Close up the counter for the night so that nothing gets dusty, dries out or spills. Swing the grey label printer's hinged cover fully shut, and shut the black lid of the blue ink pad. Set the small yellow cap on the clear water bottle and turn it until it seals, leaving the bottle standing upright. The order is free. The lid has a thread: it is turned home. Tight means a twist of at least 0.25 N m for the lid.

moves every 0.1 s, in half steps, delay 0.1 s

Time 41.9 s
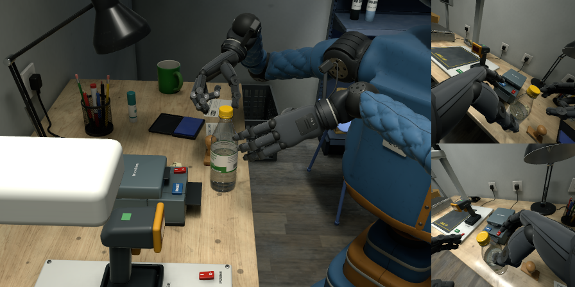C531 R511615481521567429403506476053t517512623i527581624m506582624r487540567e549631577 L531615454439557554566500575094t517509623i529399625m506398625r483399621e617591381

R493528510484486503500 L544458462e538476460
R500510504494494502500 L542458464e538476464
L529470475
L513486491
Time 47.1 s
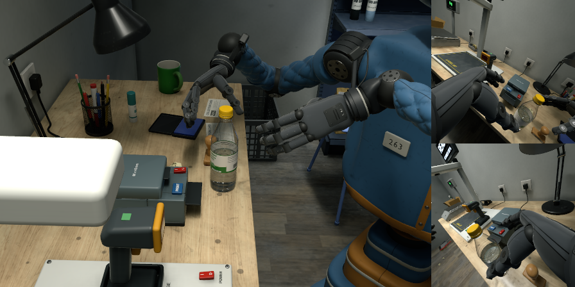C531 R509621483529558423406500465096t517487622i529606623m506607625r482607621e558642577 L541605446439557554566500575094t517509623i529399625m506398625r483399621e627584372

R509512480
R514522469t500509501i499495501m500495500r500495500
R518530459t500505500i499494500m500494500r501494500
R518532457498500502500t500505500i499494500m500494500
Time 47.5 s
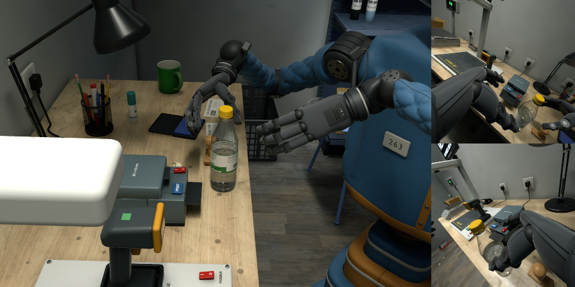C531 R510626478529558424406500465086t517499624i529601625m506602624r483601621e558642576 L541605446439557554566500575094t517509623i529399625m506398625r483399621e627584372

R518530457t500505500i500495500m500494500r501494500
R516524465t500506500i500495500m500494500r501494500
R511516477t500506500i499495500m500494500r501494500
R507508488t500506500i500495500m500495500r501494500
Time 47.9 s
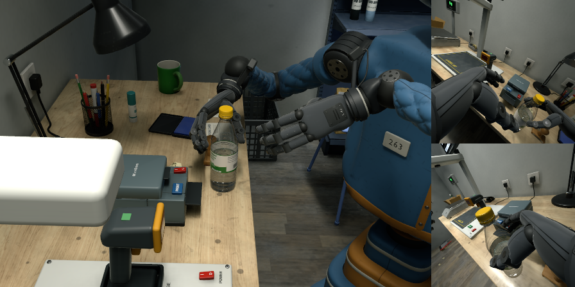C531 R513632470529557423406499465073t517505624i528594625m506594624r483593621e558644574 L541605446439557554566500575094t517509623i529399625m506398625r483399621e627584372

R504500496t500505500i500495500m500495500r501494500
Rt500499500i499495500m500495500r500495500
Ri499495500m500495500r500495500
Rt500498500i499495500m500495500r500495500
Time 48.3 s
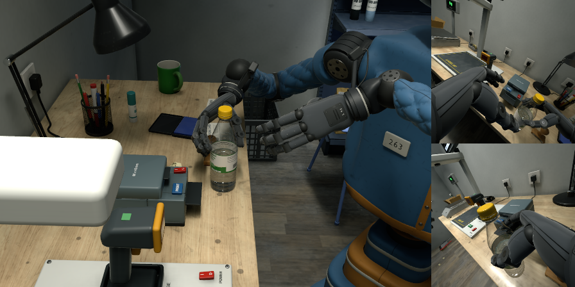C531 R514633469528557423406500465063t517508624i527587625m506588624r484586621e558644574 L541605446439557554566500575094t517509623i529399625m506398625r483399621e627583372

Ri500495500m500495500r500495500
Ri500495500m500495500r500495500
Ri500495500m500495500r500495500
R504494500i500495500m500501500r500495500
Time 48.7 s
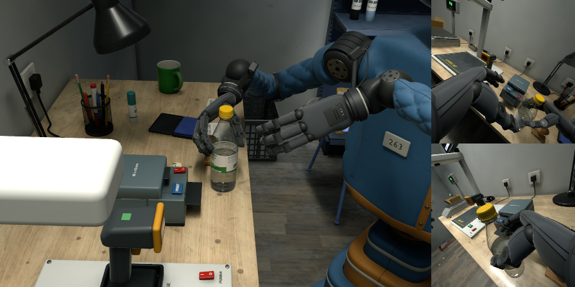C531 R514633469528557423406499465060t517506624i527582625m506583624r484581621e558644574 L541605446439557554566500575094t517509623i529399625m506398625r483399621e627584372

R502482502i500499500m500501500r500495500
R496468504500502500500t501514500i500495500m500497500r500498500
R473458515500510500500t502528497i499488498m500492499r500497500
R449454527500516500500t502537493i499482496m500489498r500496499
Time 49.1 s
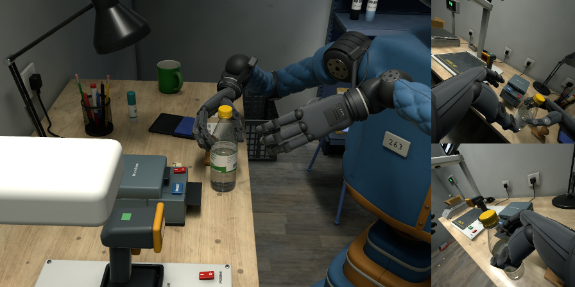C531 R511628470526557422405500468054t517510624i526578625m506582625r485577621e555642574 L541605446439557554566500575094t517509623i529399625m506398625r483399621e627584372

R434454531500520500500t503533494i499483497r500495499
R430460530500520500500t503534492i498480496m500485497r500495499
R426466530500520500500m500485497
R424474530500522500500t504534492
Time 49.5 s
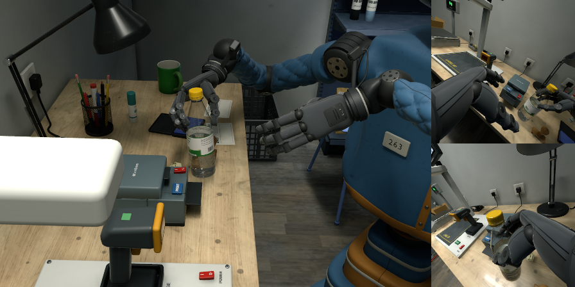C531 R494620476515557419402500482051t516512623i526577624m506581624r485576621e549637573 L541605446439557554566500575094t517509623i529399625m506398625r483399621e627583372

R424484530500522502500
R424494530498522502500
R426506530500524502500
R430518530500526500500e492492500
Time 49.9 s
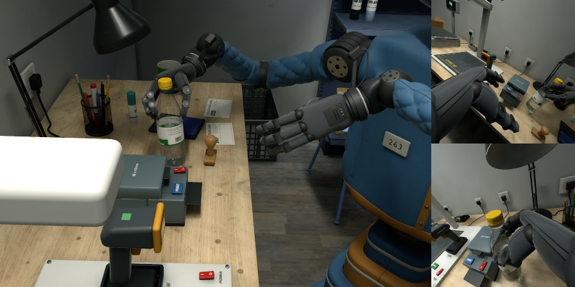C531 R479619482503557418400500497051t516512623i526576624m506581624r485576621e546635573 L541605446439557554566500575094t517509623i529399625m506398625r483399621e627583372

R438534533500526500500e500502498
R448546531500522500500e508514496
R469544522500516500500
R485534513500510500500
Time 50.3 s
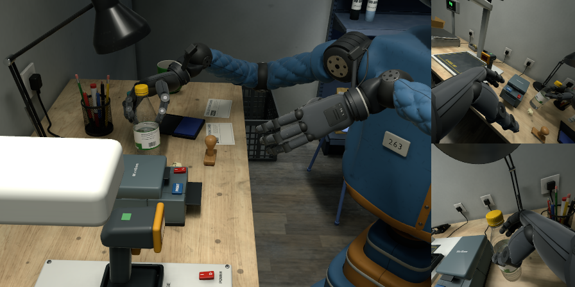C531 R464629489488557419401500515051t516512624i526577624m506581624r485575620e547636572 L541605446439557554566500575094t517509623i529399625m506398625r483399621e627583372

R498524506 L504498500
R502528502
hold
Rm500488498r500497500
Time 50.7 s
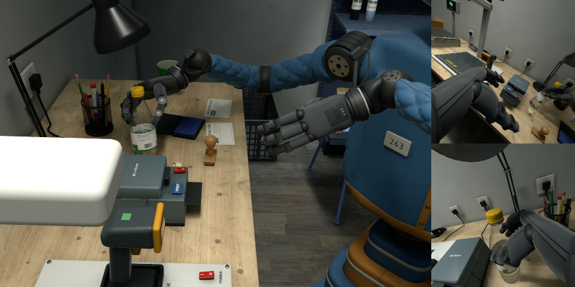C531 R463629490485556418401498517050t520512624i526577624m506580624r485574620e548638572 L542605446439557554566500575094t517509623i529399625m506398625r483399621e627583372

R504526498
hold
Rt499526495i499485497m500491498
R506528494t499509500i500495500m500497500r500499500
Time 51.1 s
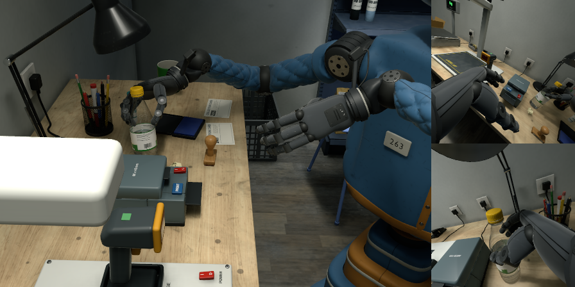C531 R463629490485556418401498517050t521512624i526577624m506580624r485573620e548638572 L541605446439557554566500575094t517509623i529399625m506398625r483399621e627584372

R507528490504500494500t500499500i500501500m500501500r500501500
R509526488t499499500i500501500r500502500
R509512488502500496500t499500500i500500499m500502500r500503500
R511502489502500496500t499500500i500501500m500503500r500503500
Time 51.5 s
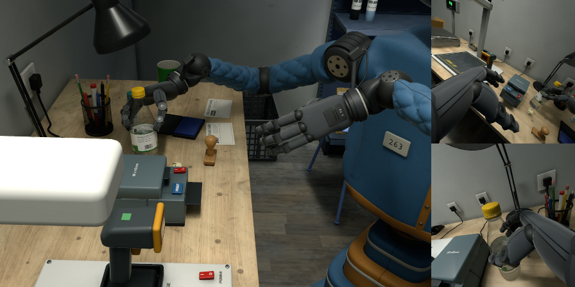C531 R464633488486557419401500517057t522507624i527581624m506581624r485575621e548639571 L541606446439558554566500575094t517509623i529399625m506398625r483399621e627584372

R509498488t498497500i500505500m500506500r499508500
R507498488t496493499i501511500m500511500r499515500
R507498490502500500500t495487499i502516500m500515500r498519500
Rt496483498i501516500m500517500r499516500
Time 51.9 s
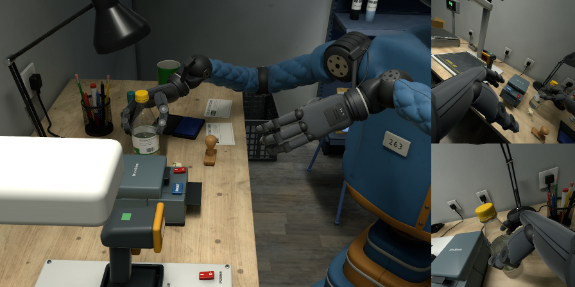C531 R465634485487558420401502517070t519502623i527588625m506589625r484586621e547638571 L541605446439557554566500575094t517509623i529399625m506398625r483399621e627583372

Rt498488499i501508501m500510500r499510500
R504496500t500496500i500505500r499507500
Rt501502501
hold
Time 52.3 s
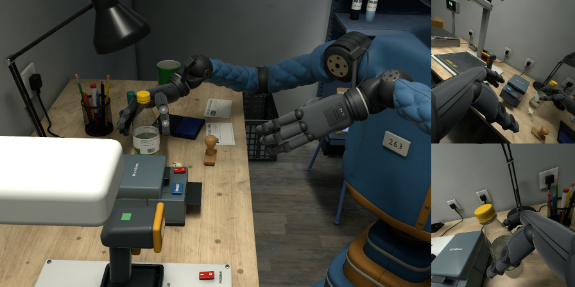C531 R465634485487559420401501517095t517490623i529601625m506602625r483601621e546638570 L541605446439557554566500575094t517509623i529399625m506398625r483399621e627583372

hold
R506492508
R509488520
R514484533
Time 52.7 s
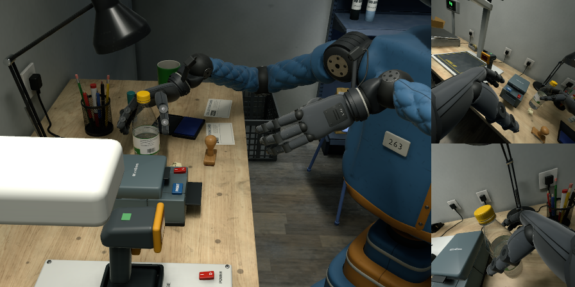C531 R465633486487559420401501517094t517491623i529602625m506602625r482602621e547638571 L541605446439557554566500575094t517509623i529399625m506398625r483399621e627583372

R516480539
R520480545504500498500
R523480549508502496500
R529478554514504495500
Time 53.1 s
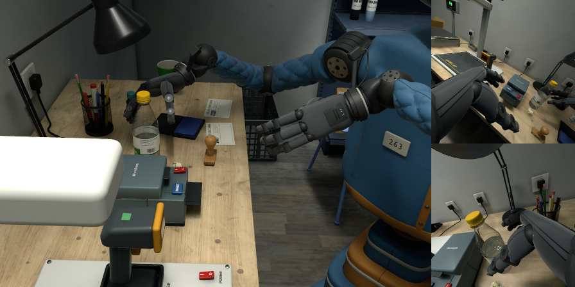C531 R468630496487561421402502517094t517491623i529602625m506602625r482602621e551639574 L541605446439557554566500575094t517509623i529399625m506398625r483399621e627583372

R533478558520508493500
R537480560524508491500
R537480560524508491500
R530482548520508493500
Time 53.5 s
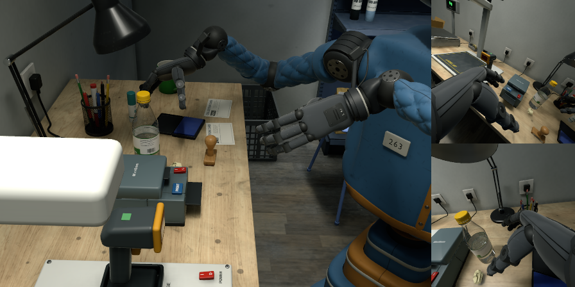C531 R475626509487572432403504523094t517491623i529602625m506602625r482602621e554637578 L541605446439557554566500575094t517509623i529399625m506398625r483399621e627583372

R522486533516506495500e499478514
R513492519510502497500
hold
hold
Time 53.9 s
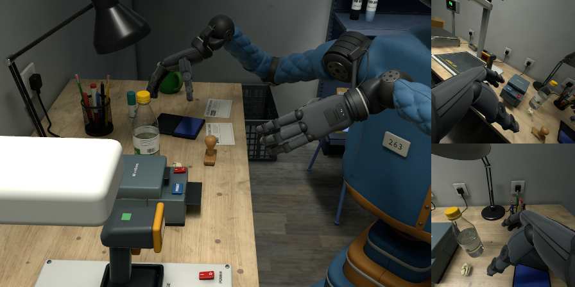C531 R479625516487579440404505527094t517491623i529602625m506602625r482602621e555634580 L541605446439557554566500575094t517509623i529399625m506398625r483399621e627584372

hold
R504492500e494504492 L504492500
R504476500e489508477 L504476502e502500502
R504460500e486500467 L506460502e504494506
R504450500e486488467 L506452500e508482506
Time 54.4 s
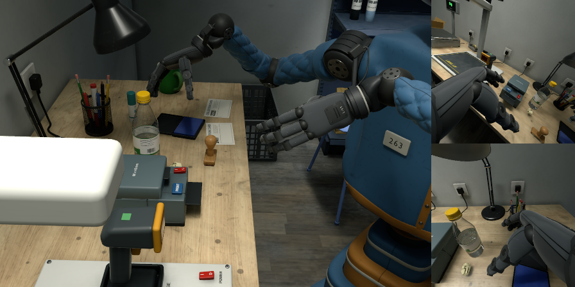C531 R479621516487579440404505527094t517491623i529602625m506602625r482602621e553634576 L541602446439557554566500575094t517509623i529399625m506398625r483399621e627582373

R504452500e487482471 L504454500e508478506
R502460500e489482471 L502460498e508482506
R500474498e489496471 L500476498e504492504
R500490498e491506476 L500492498e500504502
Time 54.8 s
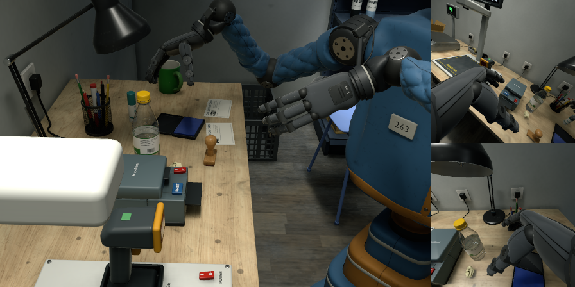C531 R479613516487579440404505527094t517491623i529602625m506602625r482602621e552631571 L542594446439558554566500575094t517509623i529399625m506398625r483399621e629578374

Re495508486 Le498508500
hold
hold
hold
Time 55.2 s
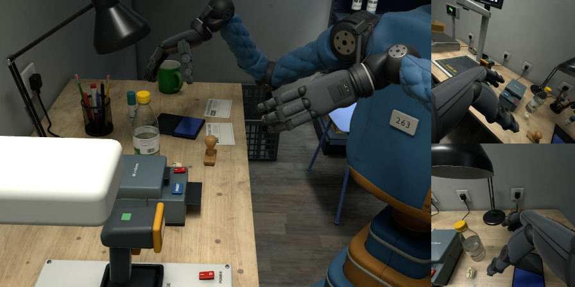C531 R478612516487579440404505527094t517491623i529602625m506602625r482602621e551633568 L541593446439558554566499575094t517509623i529399625m506398625r483399621e629579374

Rm500496500r500499500
Rt500499500i500501500m500480496r501485500
Rt500497499i500503499m500454480r504457489
Rt500496499i500503499m500448458r504444466
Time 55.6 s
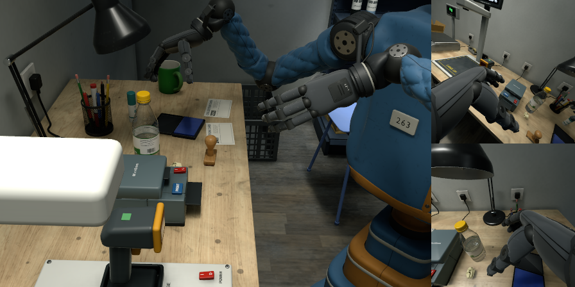C531 R478612516487579440404505527089t517491623i529603625m506590623r483594621e551632568 L541593446439557554566500575094t517509623i529399625m506398625r483399621e629579374

Rm500465458r503454452
Rm500485473r501478460
hold
Rm500498494r500499493
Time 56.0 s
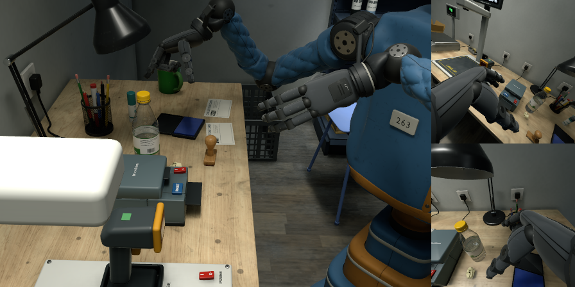C531 R478612516487579440404505527070t517488622i529602625m506545580r487540574e551632568 L541593446439557554566500575094t517509623i529399625m506398625r483399621e629579374

Rt500501500i500499500r500501495
R501506510504502498500t500506501i500494500r500501496
R501520522512504495500t500511501i499490500
R498538536520508493500t500514501i499491500
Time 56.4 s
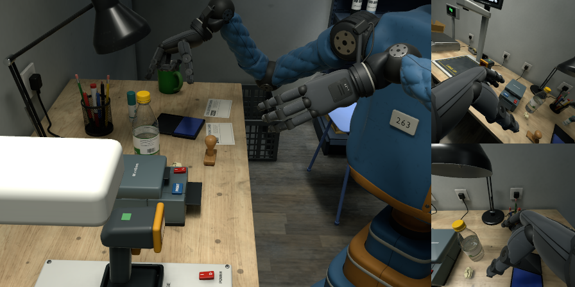C531 R478615518488582444404505528060t517493623i528595626m506543575r487540567e551632569 L541593446439557554566500575094t517509623i529399625m506398625r483399621e629579374

R496552548526510491500t500514496i499491495
R493558556531512490500t500514489i499489489
R493560556531512490500t500513485i499489485
R493560556531512490500t500510488i499490488
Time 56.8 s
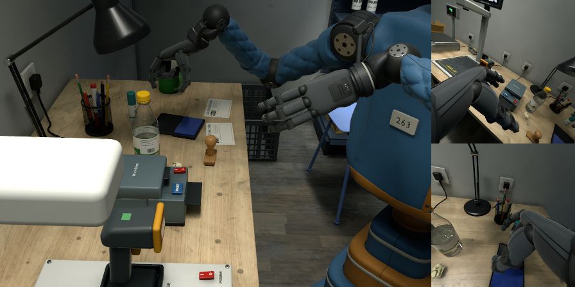C531 R476626529490591461407505536037t517510617i527583618m506543575r487540567e554632572 L541593446439557554566500575094t517509623i529399625m506398625r483399621e629579374

R493560556533512488500t500510493i499490493
R493558554533512490500t500510498i499490498
R493558554531512490500t500505499i500494499
R491558552529510489500t500503500i500495500e501482516
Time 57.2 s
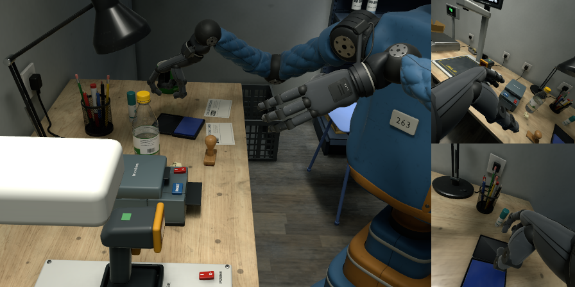C531 R474641541495599484411503546019t517522608i526570609m506543575r487540567e557630576 L541593446439557554566500575094t517509623i529399625m506398625r483399621e629579374

R488554547526510491500e497482514
R482544533516506495500e494490504
R477534517t500502500e490496495
R478524507t500502500
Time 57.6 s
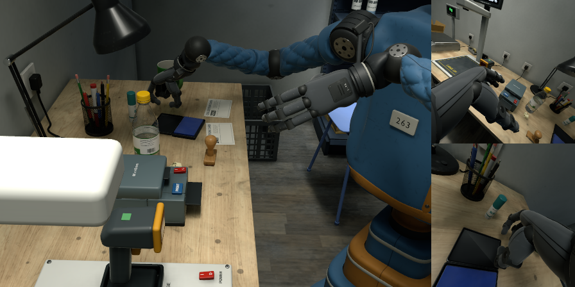C531 R470653551501600500414501551015t517523608i526567609m506543575r487540567e556627578 L541593446439557554566500575094t517509623i529399625m506398625r483399621e629579374

R486514503500500502500t500500499i500499500
R494504502t500502499i500496499m500500499r500500499
R498500500t500499500i500499500m500501500r500499500
R500498500t500503500i500497499m500500499r500500499
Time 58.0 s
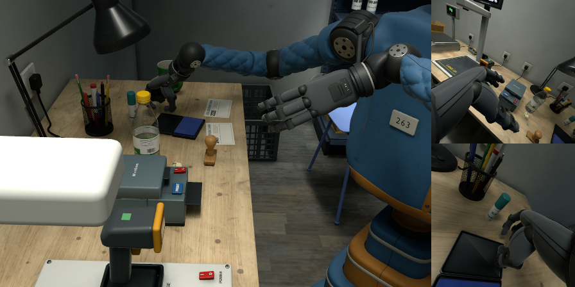C531 R467656552500600500414501551013t518525607i526565609m506543574r487540566e556627577 L541593446439557554566500575094t517509623i529399625m506398625r483399621e629579374

Rt500501500i500502500m500500501r500500501
Rt500501500
hold
hold
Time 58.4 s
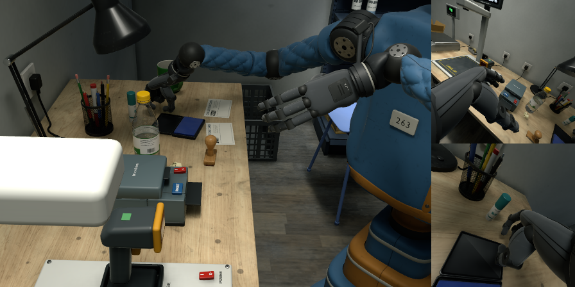C531 R467656552500600500414500551012t518526607i526566608m506544575r487540567e555627577 L541593446439557554566500575094t517509623i529399625m506398625r483399621e629579374

R504512500
R504524500
R502526502
R502520500
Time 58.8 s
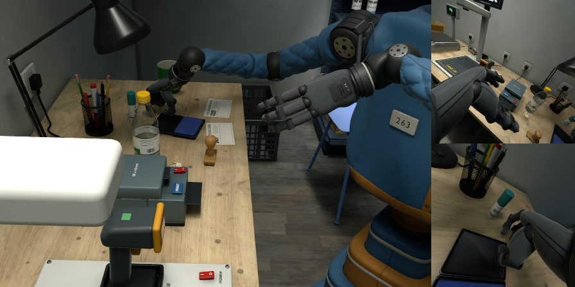C531 R467660552500600500414500551012t518526607i526566608m506544575r487540567e557628577 L541593446439557554566500575094t517509623i529399625m506398625r483399621e629579374

R502514500
R504512500
R504506500
R504502500502500500500
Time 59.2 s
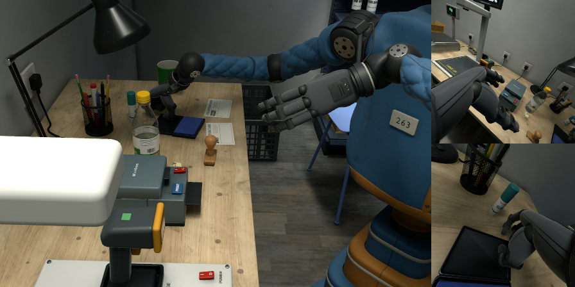C531 R467663552500600500414500551012t518527607i526566608m506544575r487540567e557629576 L541593446439557554566500575094t517509623i529399625m506398625r483399621e629579374

hold
Rt499499501
Rt500502501i500498500
Rt500504501i500496500
hold
Ri500496501
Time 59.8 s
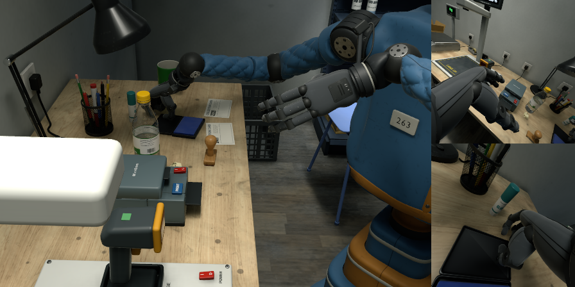C531 R467663552500600500414500551009t518528607i526564609m506544575r487540567e557629576 L541593446439557554566500575094t517509623i529399625m506398625r483399621e629579374

Ri500496500
Rt500502500i500495500
Ri500495500
Rt500502500i500495500
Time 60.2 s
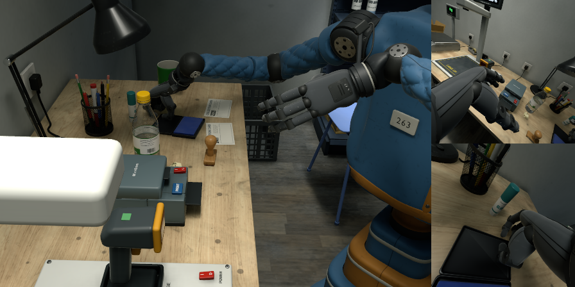C531 R467663552500600500414500551005t518531607i525560609m506544575r487540567e557629576 L541593446439557554566500575094t517509623i529399625m506398625r483399621e629579374

Rt500503501i500495500
Ri500495500
Rt500503501i500500499
Rt499504500i500501499
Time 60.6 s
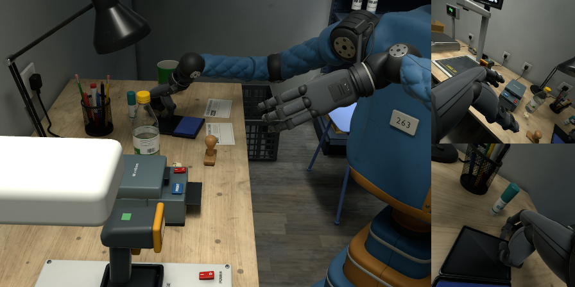C531 R467663552500600500414500551000t518533607i525555610m506544575r487540567e557629576 L541593446439557554566500575094t517509623i529399625m506398625r483399621e629579374

hold
Rt500504500
Rt500503501
Rt500503501
Rt500503501
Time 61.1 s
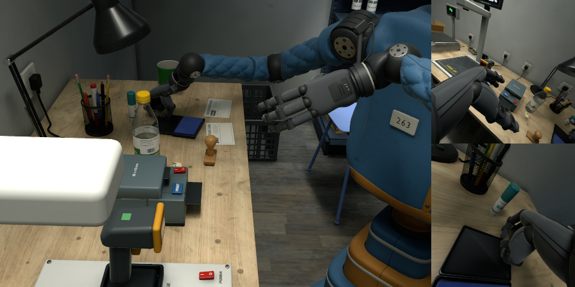C531 R467663552500600500414500551000t517539607i525556609m506544575r487540567e557629576 L541593446439557554566500575094t517509623i529399625m506398625r483399621e629579374

Rt500503501
Rt500499500
Rt500500499i500497499m500500498r500500498
Rm500500497r500500497
R504492500502500506500t501501500i500497499
R506482498503502514500m500500497r500500497
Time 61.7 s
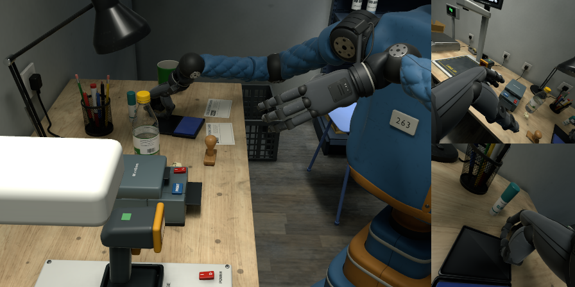C531 R467663552499600501414499551000t517540606i525555608m506544573r487540565e557629576 L541593446439557554566500575094t517509623i529399625m506398625r483399621e629579374

R508474498507502524500m500500497r500500497
R510468499508500532500t500503499i500497499m500500497r500500497
R514466497508500534500m500500497r500500497e537514512
R516468497510500535500m500500497r500500497
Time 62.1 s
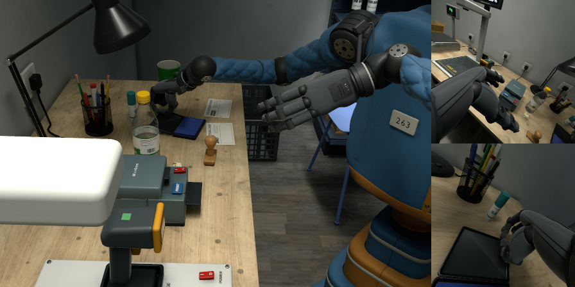C531 R467658552480598505416480551000t518540607i525554609m506544570r487540562e563632578 L541593446439557554566500575094t517509623i529399625m506398625r483399621e629579374

R516470497510500535500m500500497
R518472495508500534500m500500497r500501498
R522474493508500534500m500501498
R524476493510500535500t501504498
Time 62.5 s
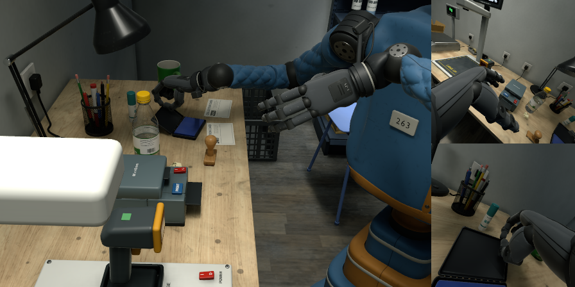C531 R470651551452587513426453548000t517540607i525554609m506544566r487541559e574637579 L541593446439557554566500575094t517509623i529399625m506398625r483399621e629579374

R526478493510500535500
R526482493508500532500e544518494
R522486495507500526500
R516488497505500520500
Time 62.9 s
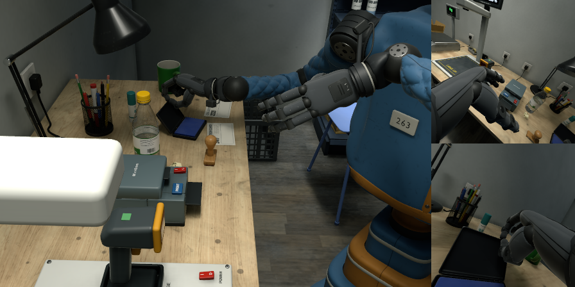C531 R474647550435574517438435545000t517540607i525554609m506545565r487541558e582641578 L541593446439557554566500575094t517509623i529399625m506398625r483399621e629579374

R510494499
hold
R504496500
hold
Rt501503499i500498499r500501500
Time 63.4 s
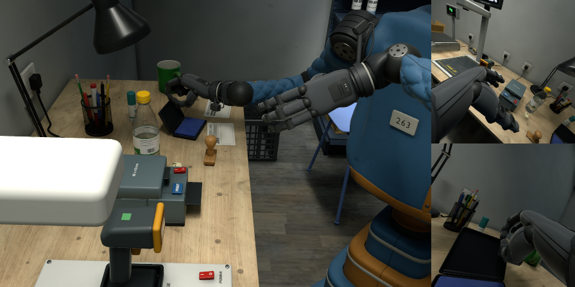C531 R476646549430569518443431544000t517540607i525554609m506545565r487541558e586643577 L541593446439557554566500575094t517509623i529399625m506398625r483399621e629579374

Rt500501500i500499500r500501500
R504496500t500499500i500501500r500499500
R504494500t500498500i500502500r500499500
R504494500t500497500i500503500
R504494498t500497500i500503500
R506494498t500492500i501507500m500499504r500500503
